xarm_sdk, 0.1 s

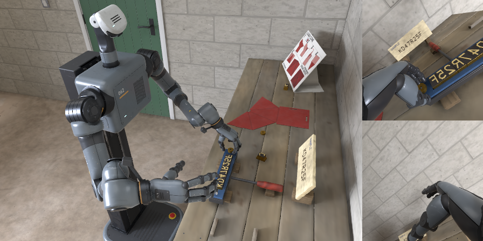R 560 -310 464, 29 94 -16, 95 -27 14, 96, tips 17 -13 122, 29 106 123, 6 107 125, -18 107 121. L 487 192 90, 1 -2 -100, -99 -10 -1, 35, tips 16 -22 124, 26 -73 125, 6 -75 126, -13 -41 66. Base. Camera 809 -802 1056, -40 69 -60, 89 45 -8
right.set_servo_cartesian([560.1, -309.9, 463.7, 140.5, -77.7, 112.9])
right.set_gripper_position(850)
right.move_thumb(16.8, -12.7, 121.9)
right.move_index(29.1, 106.0, 123.5)
right.move_middle(5.6, 107.0, 124.6)
right.move_ring(-18.0, 106.8, 121.1)
left.set_servo_cartesian([487.2, 192.1, 89.9, -179.5, -1.2, -84.0])
left.set_gripper_position(307)
left.move_thumb(16.4, -22.4, 124.0)
left.move_index(25.9, -72.6, 125.0)
left.move_middle(5.6, -74.5, 125.8)
left.move_ring(-13.2, -40.8, 65.7)
base.move(0.0, 0.0, 0.0)

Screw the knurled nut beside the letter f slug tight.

right.set_servo_cartesian([560.1, -312.2, 462.9, 140.2, -77.8, 113.2])
left.set_servo_cartesian([511.5, 191.3, 89.8, -179.6, -1.2, -84.3])
left.set_gripper_position(273)
left.move_thumb(16.5, -21.7, 124.0)
left.move_index(25.2, -68.8, 124.3)
left.move_middle(5.6, -70.1, 124.8)
left.move_ring(-13.3, -40.8, 65.8)
base.move(-0.1, 0.0, -0.1)
